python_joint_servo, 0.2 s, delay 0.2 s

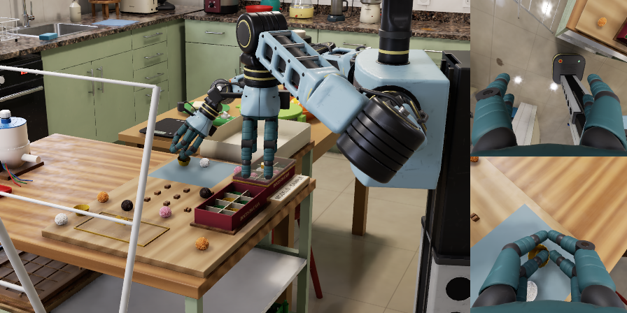R joints 79 71 -99 71 -60 37 -132, 596 -461 62, 58 26 -78, 42 -91 0, 0, tips 18 -8 131, 19 6 130, -19 8 131, -19 -7 131. L joints 150 79 -114 132 -58 108 -34, 302 278 313, 0 0 -100, 0 -100 0, 112, tips 19 66 131, 19 -66 131, -19 -66 131, -19 66 131. Torso joints 734. Base. Camera 223 1393 708, 10 -94 -33, -99 -11 0
right.servo_j([1.377, 1.246, -1.733, 1.240, -1.053, 0.637, -2.304])
right.gripper.move(0.000)
right.move_thumb(0.018, -0.008, 0.131)
right.move_index(0.019, 0.006, 0.130)
right.move_middle(-0.019, 0.008, 0.131)
right.move_ring(-0.019, -0.007, 0.131)
left.servo_j([2.610, 1.376, -1.986, 2.298, -1.011, 1.890, -0.598])
left.gripper.move(0.112)
left.move_thumb(0.019, 0.066, 0.131)
left.move_index(0.019, -0.066, 0.131)
left.move_middle(-0.019, -0.066, 0.131)
left.move_ring(-0.019, 0.066, 0.131)
torso.move(0.734)
base.move(0.000, 0.000, 0.000)

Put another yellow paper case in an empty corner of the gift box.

right.servo_j([1.539, 1.386, -1.826, 1.853, -1.853, 0.611, -1.415])
right.move_thumb(0.018, -0.007, 0.131)
right.move_index(0.019, 0.003, 0.129)
right.move_middle(-0.019, 0.004, 0.130)
right.move_ring(-0.019, -0.004, 0.130)
left.servo_j([2.610, 1.376, -1.987, 2.297, -1.012, 1.890, -0.599])
